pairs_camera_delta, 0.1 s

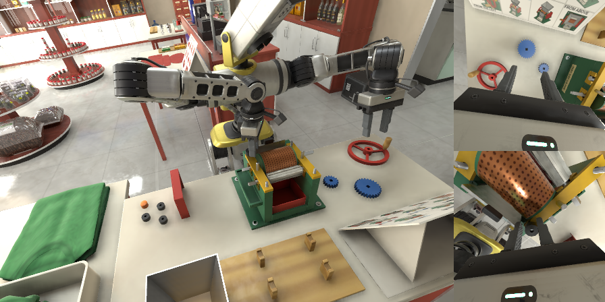R 89 -5 725, 11 77 63, -29 63 -72, 30. L 454 -63 678, 16 87 46, -96 24 -13, 50. Base. Camera 661, -11 -77 -63

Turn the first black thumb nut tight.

R: position x=-21 y=-3 z=+7 rotation rx=+0.1 ry=+0.0 rz=+0.1 grip=-1 | L: position x=+0 y=+0 z=+0
